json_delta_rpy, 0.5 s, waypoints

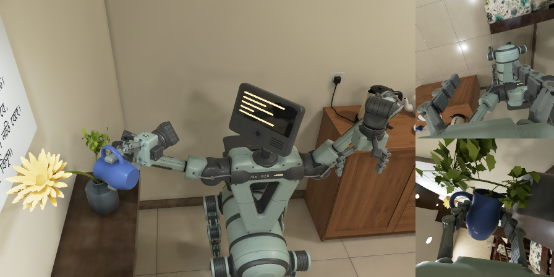R 449 -504 1394, 81 -56 16, 16 -5 -99, 69. L 356 215 1244, 0 0 -100, 0 -100 0, 116. Camera 1180 -340 2049, -79 8 -61, 10 100 0

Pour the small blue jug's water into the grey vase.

{"right": {"position": {"x": -1.8, "y": -4.2, "z": 4.2}, "rotation": {"roll": 3.8, "pitch": -6.0, "yaw": -3.0}, "grip": 0.47}, "left": {"position": {"x": -0.3, "y": 0.4, "z": -0.1}}}
